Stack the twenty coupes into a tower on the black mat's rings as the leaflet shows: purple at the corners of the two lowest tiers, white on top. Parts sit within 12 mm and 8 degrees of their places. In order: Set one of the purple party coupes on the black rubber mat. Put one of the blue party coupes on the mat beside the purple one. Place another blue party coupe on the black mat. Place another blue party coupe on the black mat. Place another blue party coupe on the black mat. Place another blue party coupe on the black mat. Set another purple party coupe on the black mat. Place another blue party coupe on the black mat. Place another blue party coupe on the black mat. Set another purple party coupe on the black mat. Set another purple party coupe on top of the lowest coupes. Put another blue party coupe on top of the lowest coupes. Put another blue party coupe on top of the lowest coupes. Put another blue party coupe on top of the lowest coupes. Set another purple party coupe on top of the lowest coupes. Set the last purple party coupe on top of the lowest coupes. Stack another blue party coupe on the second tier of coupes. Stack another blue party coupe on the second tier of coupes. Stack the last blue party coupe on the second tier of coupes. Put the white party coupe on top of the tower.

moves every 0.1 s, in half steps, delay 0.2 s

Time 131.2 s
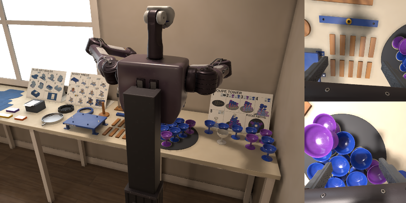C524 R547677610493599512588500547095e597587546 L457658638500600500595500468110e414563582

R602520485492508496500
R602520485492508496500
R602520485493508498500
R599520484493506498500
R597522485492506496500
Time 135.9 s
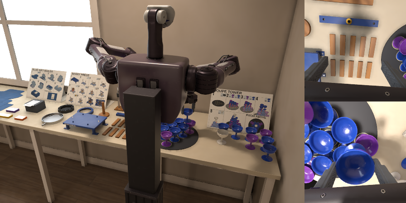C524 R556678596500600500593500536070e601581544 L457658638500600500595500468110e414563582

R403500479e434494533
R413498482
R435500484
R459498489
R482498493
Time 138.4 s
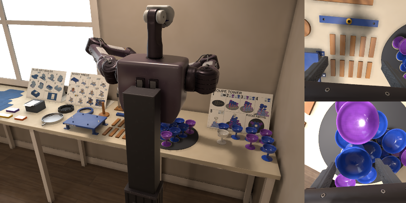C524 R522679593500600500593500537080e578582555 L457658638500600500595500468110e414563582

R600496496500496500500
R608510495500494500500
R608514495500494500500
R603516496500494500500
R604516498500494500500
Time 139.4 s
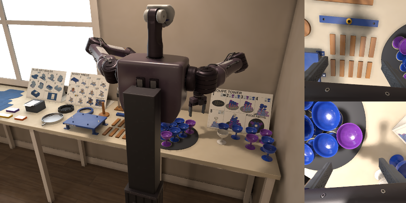C524 R577681593500600500589500545095e609576537 L457658638500600500595500468110e414563582

R605516495500494500500
R604516498502494499500e518518481
R602520495500494500500e513528487
R598524495500496500500e505528496
R584530498e501538504
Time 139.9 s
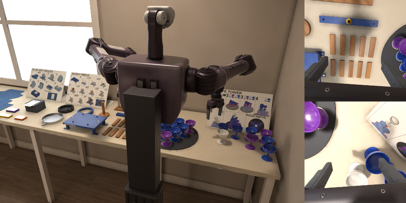C524 R609686593500600500586500551095e617579528 L457658638500600500595500468110e414563582

R553534497e495540506
R522532496
R504516499
hold
hold
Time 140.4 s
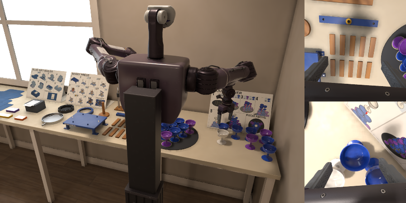C524 R622694593500600500586500552095e617585528 L457658638500600500595500468110e414563582

hold
hold
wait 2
R498498497
hold
R499498498
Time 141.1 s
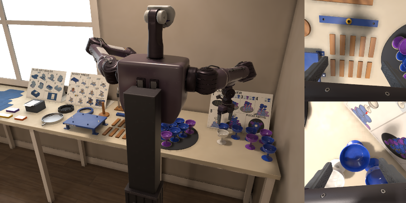C524 R622694593500600500586500552095e617585528 L457658638500600500595500468110e414563582

hold
hold
R499514496
R499532496
R499540496
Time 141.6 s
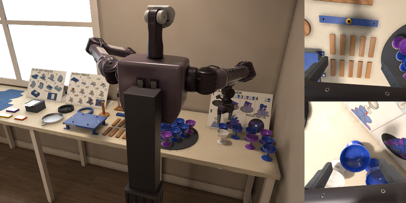C524 R622694593500600500586500552095e617586528 L457658638500600500595500468110e414563582

R500540497500498500470
R499532496
R499520496
R499508496
hold
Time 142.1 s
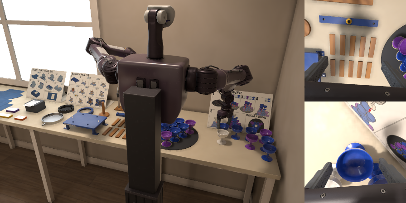C524 R622704593500600500585500552095e614592531 L457658638500600500595500468110e414563582

hold
hold
hold
R499498498500500500492
hold
hold
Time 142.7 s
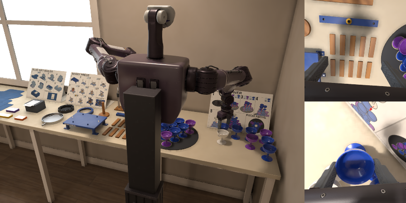C524 R622706593500600500585500552072e614592531 L457658638500600500595500468110e414563582

hold
R500482497
R499462496
R493440498500498500500
R483428498500494500500
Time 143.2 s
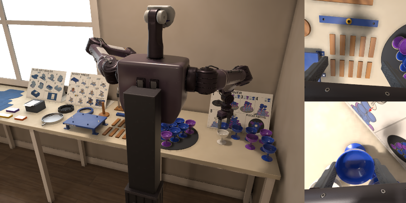C524 R622703593500600500585500552072e614592531 L457658638500600500595500468110e414563582

R460426503500482500500
R436436509500472500500
R420452511499466498500
R411468513499464498500
R410478514498464501500
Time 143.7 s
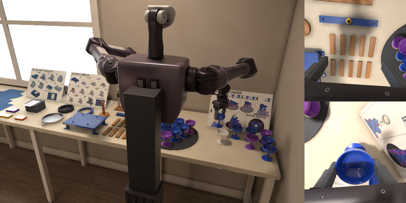C524 R609684595500600500573499568072e616579529 L457658638500600500595500468110e414563582

R409482512498464501500
R409482512500466500500
R409482512501466502500
R409484512501464502500e455488540
R409484512500464500500e449488542
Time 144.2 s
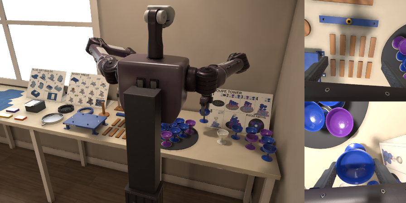C524 R586680599501600500549500587072e610576536 L457658638500600500595500468110e414563582

R409484512500464500500e442488542
R410484514500464500500e444494538
R409486512500464500500e438496538
R409488512500468500500
R411494513501476502500
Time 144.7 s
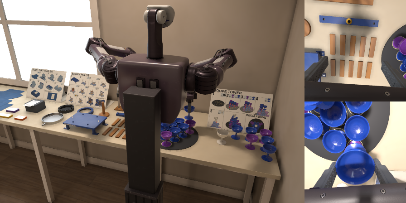C524 R560676604500600500515500599072e597573546 L457658639500600500595500468110e414563582

R417502511501484502500
R446514506500492500500
R477522500
R496516498501500502500
hold
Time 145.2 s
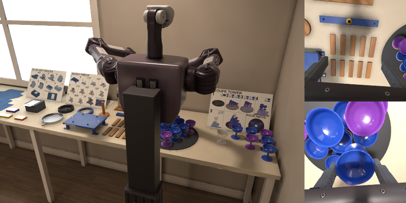C524 R539677607501600500498500600072e581574553 L456658639500600500595500468110e414563582

hold
hold
R488510494
R480520493
R485522494
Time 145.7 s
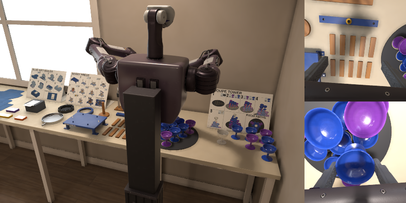C524 R538680607500600500498500600072e580576554 L457658638500600500595500468110e414563582

R495516496500498500510
R501510494500498500508
hold
hold
hold
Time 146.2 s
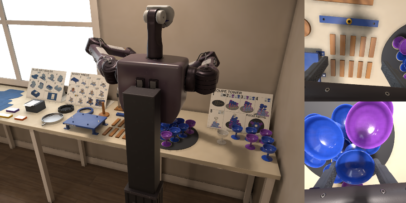C524 R535684606500600500497500600072e577578555 L457658639500600500595500468110e414563582

hold
hold
hold
hold
hold
hold
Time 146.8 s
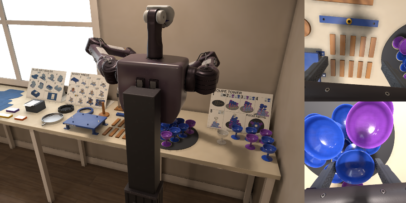C524 R536684606500600500497500600080e577578555 L457658638500600500595500468110e414563582

R502498496
R504498495
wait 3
R500482497
R505464496
R524456492500502500500
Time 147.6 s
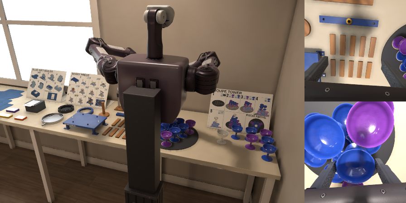C524 R536684606500600500497500600080e578578555 L457658638500600500595500468110e414563582

R547458486500504500516
R575476483500508500500
R594498481500514500500
R601512477500518500500
R600516479500520500500
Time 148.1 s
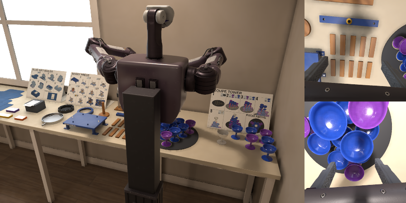C524 R548675604500600500502500600080e591572549 L457658638500600500595500468110e414563582

R597518478500522500500
R597520478500522500500
R597520478500520500500
R599520477500520500500
R600520479500522500500
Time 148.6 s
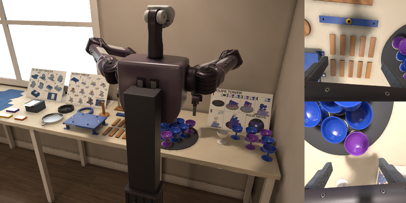C524 R573679599500600500520500598096e604573541 L457658638500600500595500468110e414563582

R600520479500522500500
R598520480500520500500
R597518478500520500500e528528471
R597518478502520499500e525526473
R597520478502522499500
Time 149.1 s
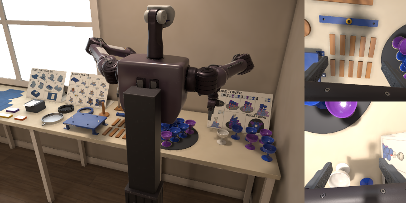C524 R601685594500600500540500592096e614577531 L457658638500600500595500468110e414563582

R597520478500522500500
R597520478500520500500
R591518480500516500500
R582516482500512500500
R560510486502508499500
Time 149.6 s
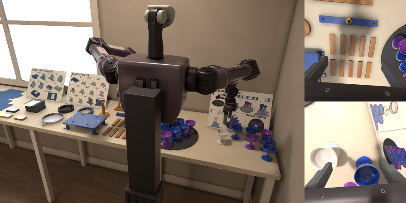C524 R631692588500600500559500581096e620584524 L457658638500600500595500468110e414563582

R538506491
R518502494
hold
hold
hold
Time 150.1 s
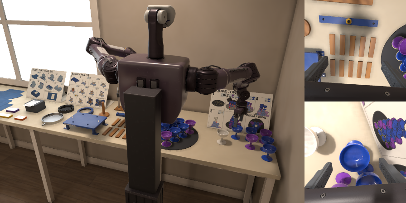C524 R644694586500600500563500578096e619586524 L457658638500600500595500468110e414563582

hold
R496498498
hold
R496496498
hold
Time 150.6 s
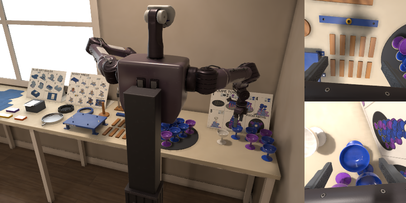C524 R643694586500600500562500578096e619586524 L457658638500600500595500468110e414563582

R498498497
hold
R499508496
R501522494
R500534493
R501542494
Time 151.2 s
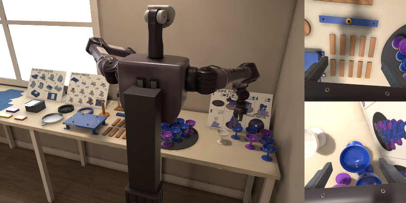C524 R643696586500600500562500578096e619588525 L457658638500600500595500468110e414563582

R499538496500500500470
R498526497
R498512497
R499504496
hold
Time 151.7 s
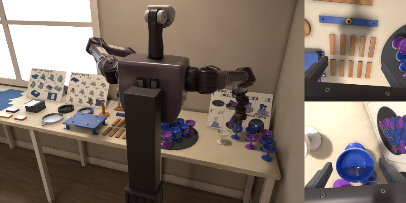C524 R643705586500600500562500578096e616593527 L457658638500600500595500468110e414563582

hold
hold
R498498497499500498491
hold
R499498496500500500500
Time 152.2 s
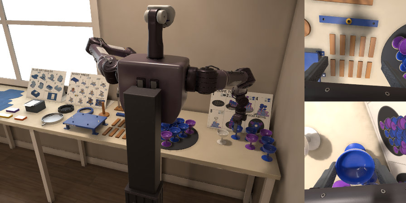C524 R643706586500600500562500578072e616594528 L457658638500600500595500468110e414563582

R499498496
hold
hold
R498480497
R498460497
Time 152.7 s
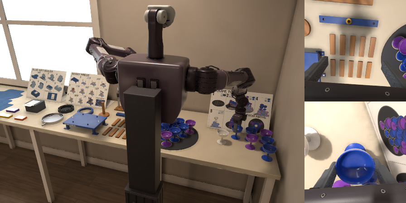C524 R643706586500600500562500578072e616594527 L457658638500600500595500468110e414563582

R498440497
R492424496
R475414497
R452416497
R428434495
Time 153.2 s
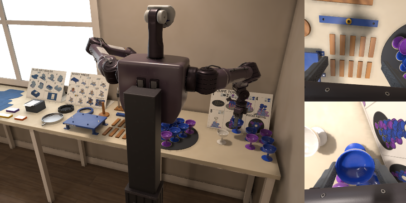C524 R642691586500600500563499578072e620585523 L457658638500600500595500468110e414563582

R408456495
R399478497
R395492498
R395498498
R395500498
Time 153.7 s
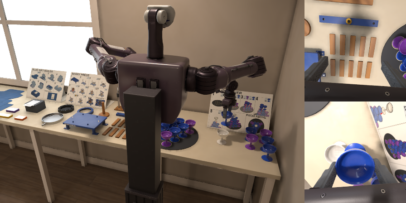C524 R619678585501600500563499578072e623576517 L457658638500600500595500468110e414563582

R396500497e480498533
R395498495
R395498495
R396500497
R395500498
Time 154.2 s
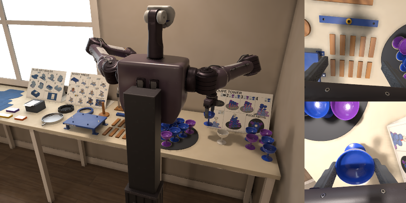C524 R590678585501600500563500578072e620576524 L457658638500600500595500468110e414563582

R396500497
R396498497
R396498497
R404500496
R414500496e449506542
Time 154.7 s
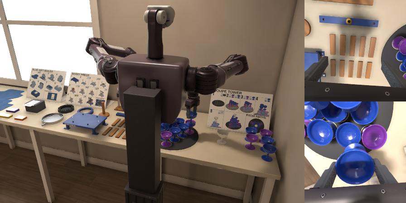C524 R560679585500600500562500578072e610578536 L457658638500600500595500468110e414563582

R434500496e459502532
R458498497
R482498496
R498498497
hold
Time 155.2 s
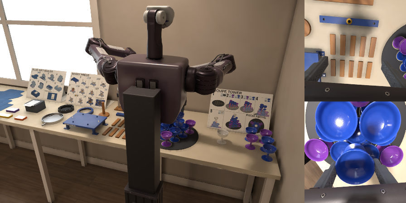C524 R541679585501600500562500578072e598580546 L456658639500600500595500468110e414563582

hold
hold
hold
hold
R503498498
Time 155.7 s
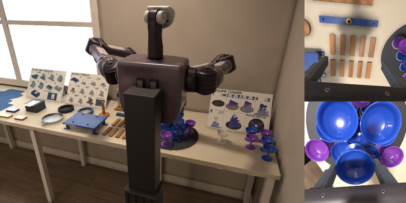C524 R542679585500600500562500578072e597580546 L457658638500600500595500468110e414563582

hold
hold
R502500496
hold
R497504500
R490516507
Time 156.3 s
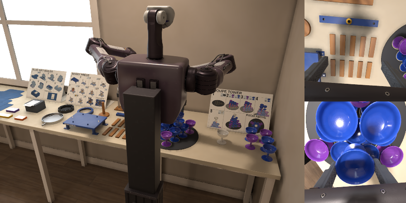C524 R542679585500600500562500578072e597580546 L457658638500600500595500468110e414563582

R490522510
R495520506
R498514501501500502510
R500506497501500502508
hold
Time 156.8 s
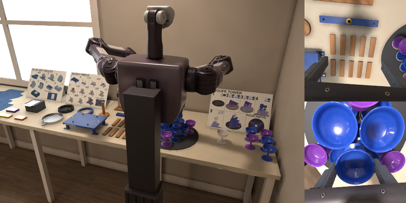C524 R540683587500600500562500578072e594583548 L457658639500600500595500468110e414563582

hold
hold
hold
hold
hold
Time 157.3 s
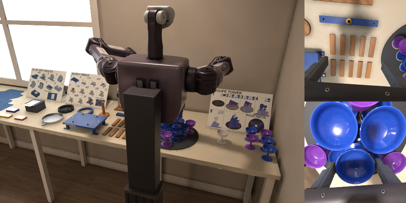C524 R540684587500600500562500578080e595583548 L457658638500600500595500468110e414563582

R502482496
R506464495
R523456490
R546458485500502500516
R573474479500504500500
